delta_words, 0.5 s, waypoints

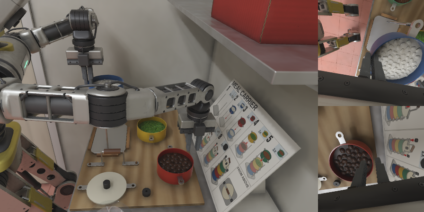R 135 492 590, 0 100 -1, 99 0 14, 20. L -235 332 729, 0 100 0, 99 0 13, 4. Base. Camera 599, 2 50 87, 100 -4 0

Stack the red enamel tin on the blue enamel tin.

R right 0 L down 10 tipaway 0 close 4
